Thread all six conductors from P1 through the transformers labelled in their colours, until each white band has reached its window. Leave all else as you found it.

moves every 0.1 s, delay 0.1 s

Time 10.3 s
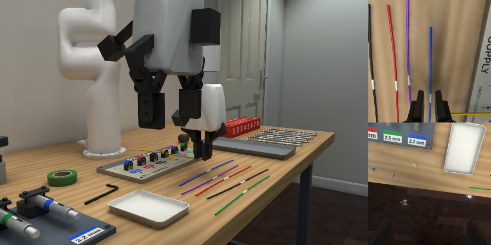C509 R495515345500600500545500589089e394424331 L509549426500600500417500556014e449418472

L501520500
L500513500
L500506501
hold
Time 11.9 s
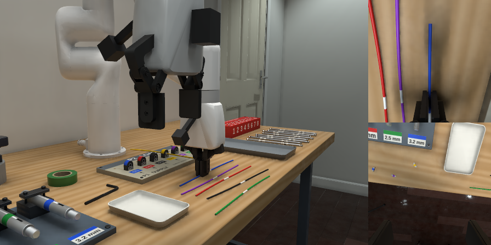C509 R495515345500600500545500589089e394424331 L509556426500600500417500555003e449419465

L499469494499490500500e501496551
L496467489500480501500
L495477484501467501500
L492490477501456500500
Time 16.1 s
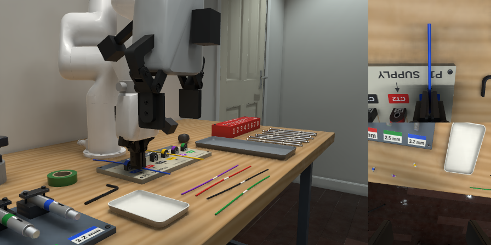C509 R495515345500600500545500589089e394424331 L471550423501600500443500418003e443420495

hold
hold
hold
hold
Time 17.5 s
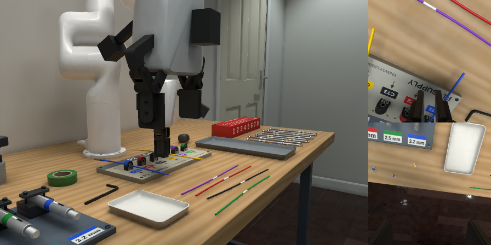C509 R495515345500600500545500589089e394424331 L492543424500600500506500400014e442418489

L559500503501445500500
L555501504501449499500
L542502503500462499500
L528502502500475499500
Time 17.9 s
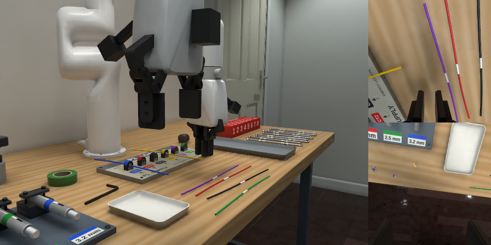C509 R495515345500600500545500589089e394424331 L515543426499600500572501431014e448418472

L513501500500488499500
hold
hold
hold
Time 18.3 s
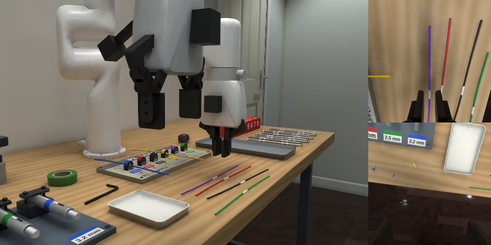C509 R495515345500600500545500589089e394424331 L520544426500600500583500444014e450419469

L500500499500500500500
L500502500
L500513500
L500524500
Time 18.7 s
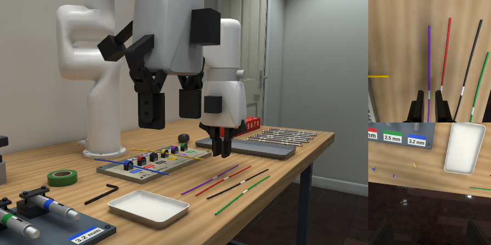C509 R495515345500600500545500589089e394424331 L520545426500600500583500444014e450419468

L499528501
L501523501
L500516501
L499510499
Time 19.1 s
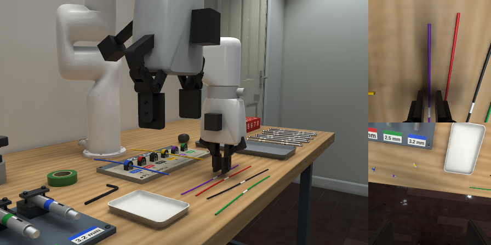C509 R495515345500600500545500589089e394424331 L520555426500600500583501444014e454422458

hold
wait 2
L500501500500500500493
hold
hold
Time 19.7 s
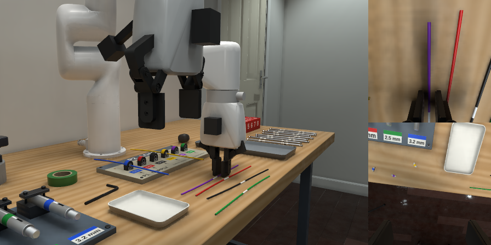C509 R495515345500600500545500589089e394424331 L520556426500600500583500444014e454422457

hold
L499501500500500500496
hold
hold
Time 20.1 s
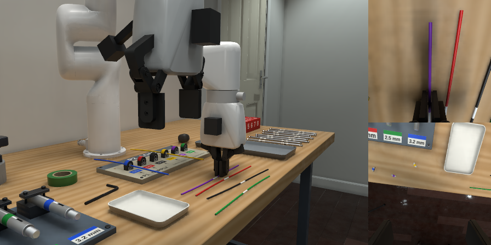C509 R495515345500600500545500589089e394424331 L520556426500600500583500444003e454422457

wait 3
L500490500500501500500
L500479501500503500500
L503469503500510500500
L503469507500520500500
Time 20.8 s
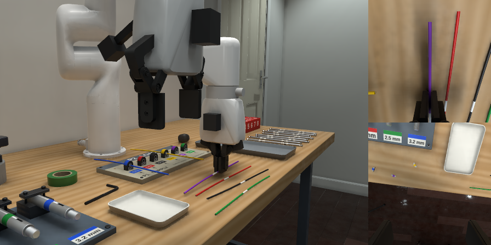C509 R495515345500600500545500589089e394424331 L520550426500600500581500441003e451420465

L506478511500533500500
L508491516500545500500
L507499517500552501500
L509500519500555500500
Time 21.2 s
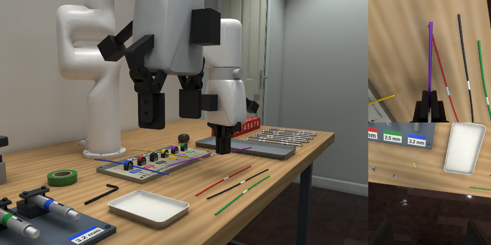C509 R495515345500600500545500589089e394424331 L522543431500600500541500409003e450418471

L508500518500555500500
L508501518501553500500
L506506514501545500500
L505511511500534500500
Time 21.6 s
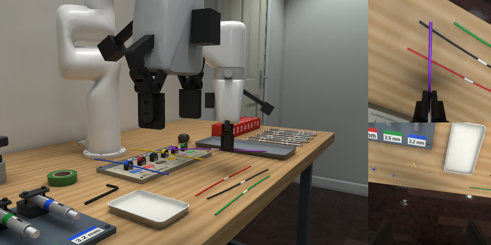C509 R495515345500600500545500589089e394424331 L526543438500600500467500406003e450419472

L503513508500521500500
L502510503500509499500
L500507500500503500500
hold
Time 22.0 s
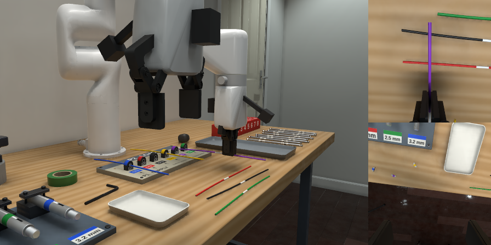C509 R495515345500600500545500589089e394424331 L527548441500600500444500417003e453419468

hold
hold
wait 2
L499500502
L497501503
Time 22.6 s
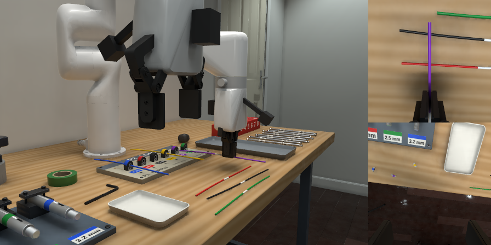C509 R495515345500600500545500589089e394424331 L527548441500600500443500418003e453419468

L496501504
L496500503
L494500504
L492500505
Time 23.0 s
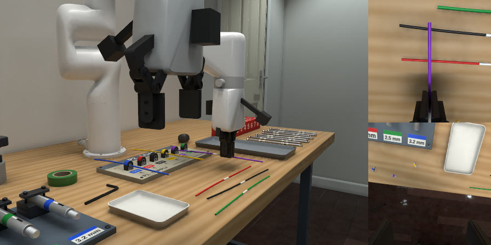C509 R495515345500600500545500589089e394424331 L525549442500600500443500418003e452419470

hold
hold
L499501500500501500500
hold
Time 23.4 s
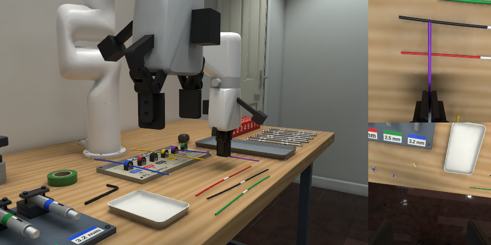C509 R495515345500600500545500589089e394424331 L523549443500600500443500418003e451419471

L500500500
hold
L499500501
L491501506
L482501512
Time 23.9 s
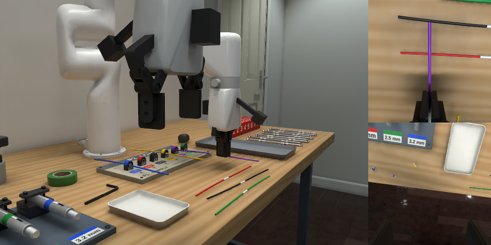C509 R495515345500600500545500589089e394424331 L523549444500600500443500418003e450418473

L472502519e485498536
L465503524
L460504527
L460502527
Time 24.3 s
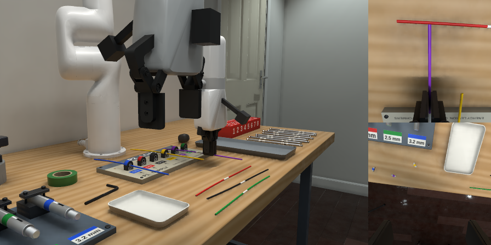C509 R495515345500600500545500589089e394424331 L511550452500600500443500418003e442418489

L465502523
L474501518
L485500511
L494500505501499501511
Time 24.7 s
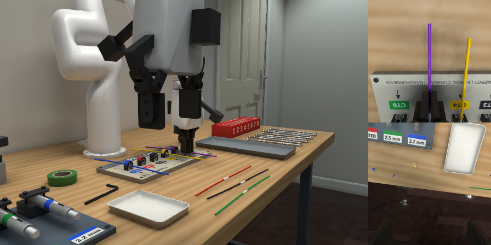C509 R495515345500600500545500589089e394424331 L498550461500600499443500418003e429422499

L499500501
L500500500500500500500
hold
hold
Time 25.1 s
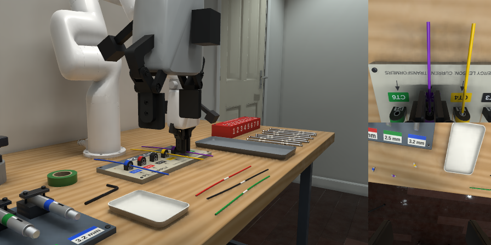C509 R495515345500600500545500589089e394424331 L497550461500600500443500418014e428422500

hold
hold
L501490499500501500500
L502481495500505500500
L508480482500516500500
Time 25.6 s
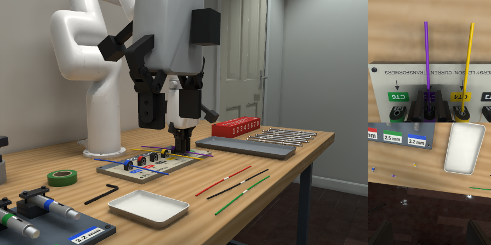C509 R495515345500600500545500589089e394424331 L497548461500600500442500419014e424423503

L513487468501530501500
L519493455501543500500
L523497446500552500500
L524500442500556500500
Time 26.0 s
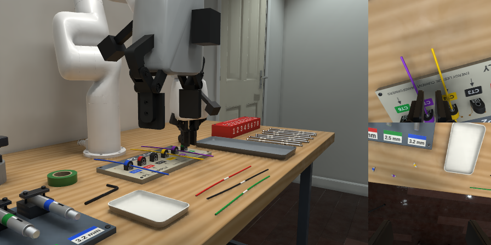C509 R495515345500600500545500589089e394424331 L503543447500600501411500454014e439420497

L525500441499555500500
L524501444499553500500
L523500448499550500500
L518501458499540500500
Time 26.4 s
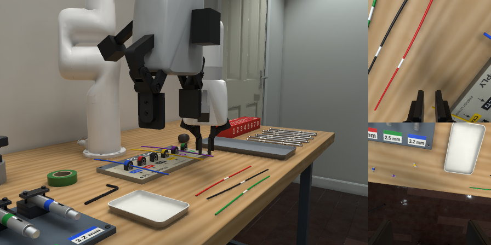C509 R495515345500600500545500589089e394424331 L513543423500600500404500529014e449418471

L513502470499528499500
L507503485500515499500
L504501494
hold
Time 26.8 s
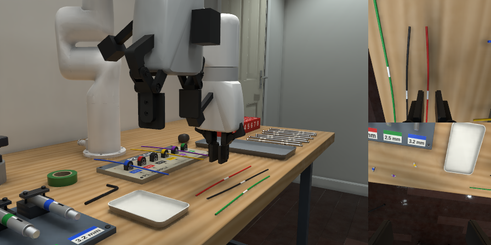C509 R495515345500600500545500589089e394424331 L517544413500600501420500560014e449420460

L500500501499500500500
hold
hold
L500512500
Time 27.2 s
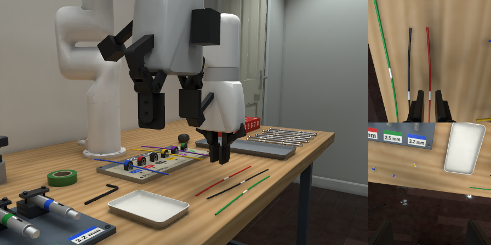C509 R495515345500600500545500589089e394424331 L518544413500600500420500560014e449420461

L500524501e500508471
L498529501
L500523500
L500516500
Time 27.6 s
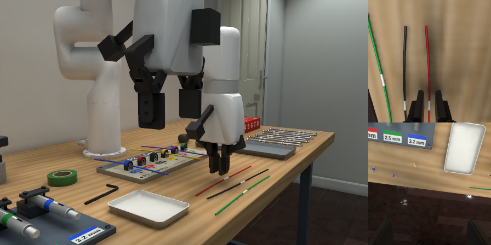C509 R495515345500600500545500589089e394424331 L518552413500600500420500560014e449423450

L500510500
hold
hold
L499501500500500500492
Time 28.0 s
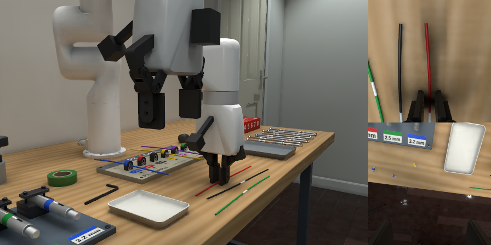C509 R495515345500600500545500589089e394424331 L518556413500600500420500560015e450424448

hold
hold
L500501500
hold
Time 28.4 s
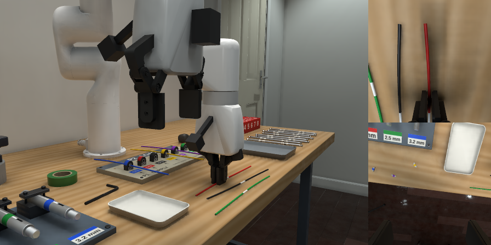C509 R495515345500600500545500589089e394424331 L517556413500600500420500560003e450424448

L500501500500500500497
hold
hold
L500501500500500500509
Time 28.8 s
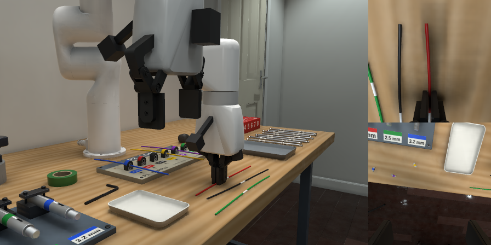C509 R495515345500600500545500589089e394424331 L517556413500600500420500560003e450424448

hold
hold
hold
hold
L500491500
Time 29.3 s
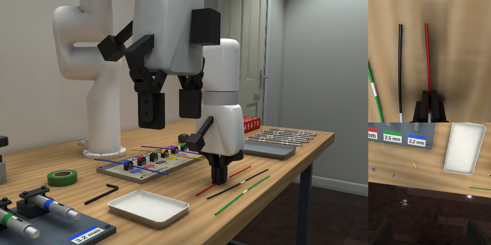C509 R495515345500600500545500589089e394424331 L518556413500600500420500560003e450424447

L499480500500498500500
L498471500500489500500
L495472501500479501500
L492480500500465500500
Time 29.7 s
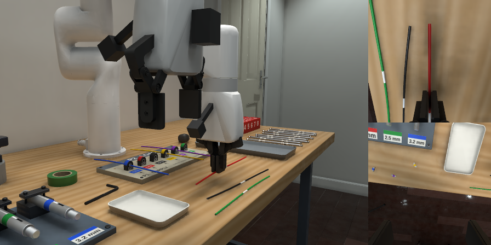C509 R495515345500600500545500589089e394424331 L517546413500600500412501548003e448420458

L489491500500453501500
L487499499501447501500
L488500500500444500500
L487500499500445500500
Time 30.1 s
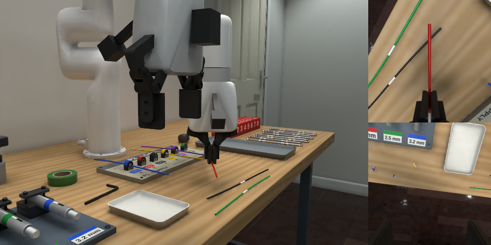C509 R495515345500600500545500589089e394424331 L512544412500600500402500478003e448419465

L488502500500447500500
L490505498500455500500
L492510500500465500500
L495512500500478500500
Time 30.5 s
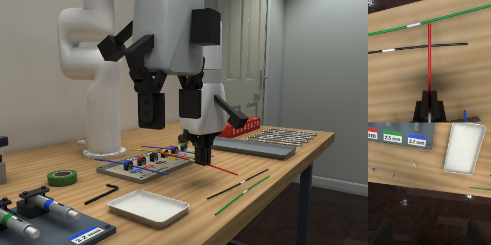C509 R495515345500600500545500589089e394424331 L508546412500600500435500424003e448419466

L497511500500490500500e495502483
hold
L501502501499499500500
L501500500
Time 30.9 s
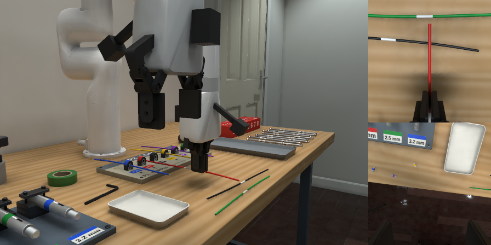C509 R495515345500600500545500589089e394424331 L507549412500600500443500418003e446419462

L500500500500500500500
hold
L500500500
hold
L498501502
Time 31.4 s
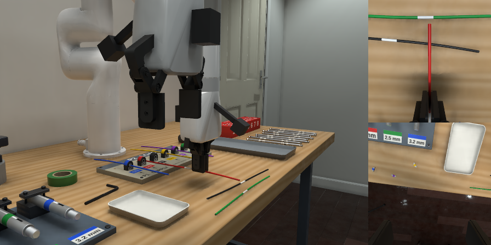C509 R495515345500600500545500589089e394424331 L507549412500600500443500418003e446419462

L496501503
L495501503
L495500503
L493500505
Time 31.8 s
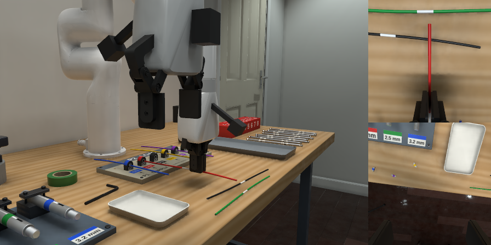C509 R495515345500600500545500589089e394424331 L505549414500600500443500418003e447419464

L494500505
L496500502
hold
hold
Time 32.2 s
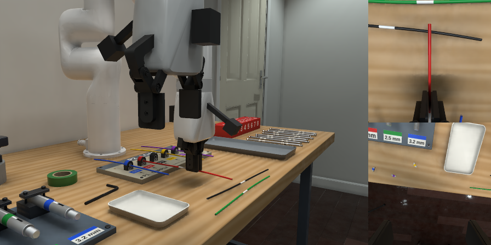C509 R495515345500600500545500589089e394424331 L504549415500600500443500418003e448419468

hold
L493500506
L484501512
L473502520
L465501523500500500500
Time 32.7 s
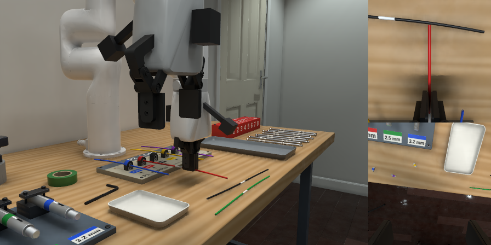C509 R495515345500600500545500589089e394424331 L499550418500600500443500418003e450418479

L461501527
L460501527e489509554
L465501524e487511546
L473501519e487510535
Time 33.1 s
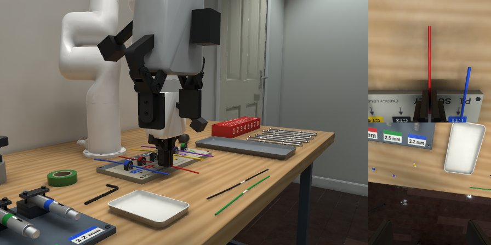C509 R495515345500600500545500589089e394424331 L484550429501600499443500418003e446422501

L484501511
L493501505501500501511
L498500501
hold
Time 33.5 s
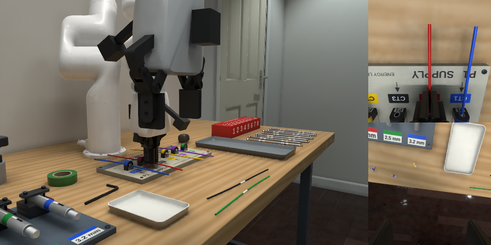C509 R495515345500600500545500589089e394424331 L478550433500600500443500418006e444424506

L500500500500500500500
hold
hold
hold
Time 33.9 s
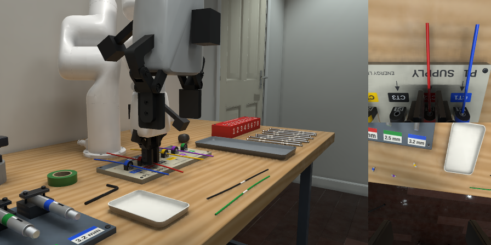C509 R495515345500600500545500589089e394424331 L478550433500600500443500418014e444424506

L501490500500501500500
L505481497500505500500
L520480489500518500500
L533487482500533500500e524495485
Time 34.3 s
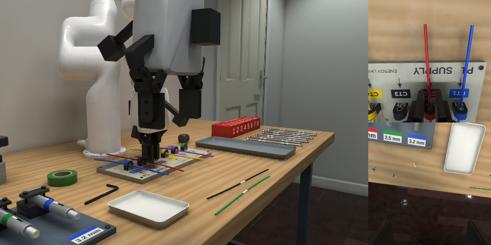C509 R495515345500600500545500589089e394424331 L479546432500600500438500421014e444426511

L546492475500546500500e533490466
L552497472500552500500e534489454
L556499470500556500500e530491447
L557500471500556500500e529497450
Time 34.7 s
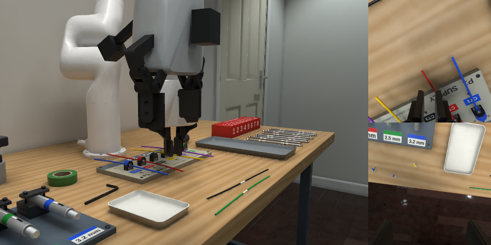C509 R495515345500600500545500589089e394423331 L498543422500600500403500475014e457422494

L556499470499555499500e538507468
L554499471499552499500
L542503478500542499500
L530505484500531499500
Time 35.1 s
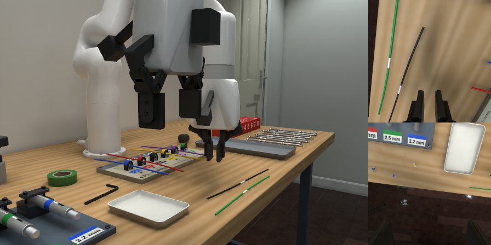C509 R495515345500600500545500589089e394423331 L520543410500600500412500548014e474427486

L515504492500517500500
hold
hold
hold
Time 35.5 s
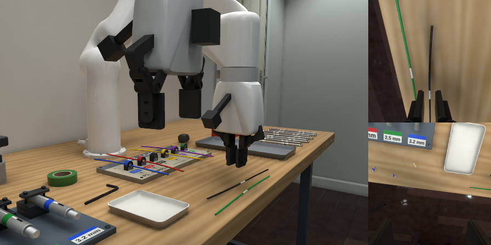C509 R495515345500600500545500589089e394424331 L526544407500600500424500565014e480431486

L500500500
L500506500
L499518500
L499526500500501500500
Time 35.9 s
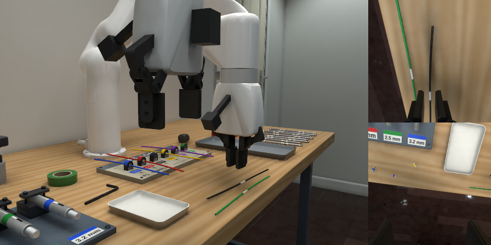C509 R495515345500600500545500589089e394424331 L526547407500600500424500565014e481432486

L499526500
L500520500
L500513500
L500506500
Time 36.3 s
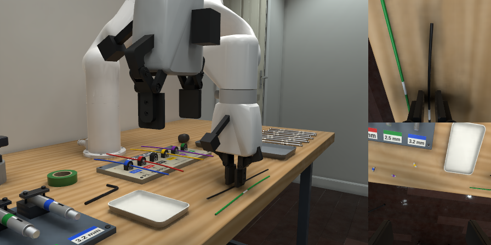C509 R495515345500600500545500589089e394424331 L525556407500600500425500566014e487436485

L500502500
hold
L500502500500500500493
hold
hold
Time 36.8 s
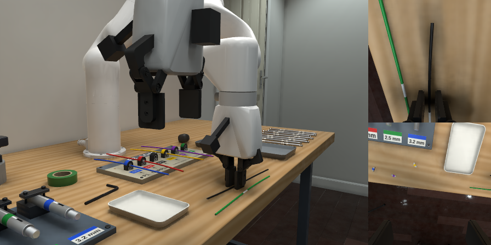C509 R495515345500600500545500589089e394424331 L526556407500600500425500566012e487436485

L499502501500500500497
L499502501500500500497
hold
hold
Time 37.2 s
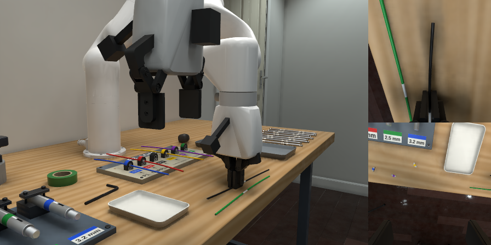C509 R495515345500600500545500589089e394424331 L526556407500600500425500566003e487436485

L499492501500499500500e493494499
L498482501500497500509e486489501
L498471502500488500500e477482502
L495472508500477501500
